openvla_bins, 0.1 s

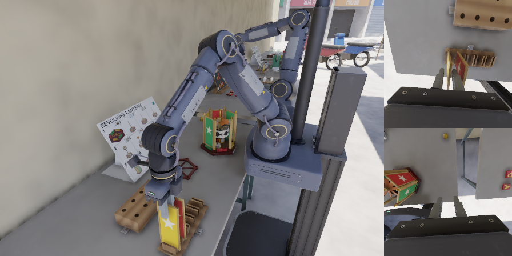R 280 -305 1351, 2 90 43, 43 -40 81, 28. L -69 229 613, 2 90 43, 43 -39 81, 19. Base. Camera 1460, -2 -90 -43

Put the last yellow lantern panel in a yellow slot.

128 128 128 128 128 128 64 128 128 128 128 128 128 44 128 128 128
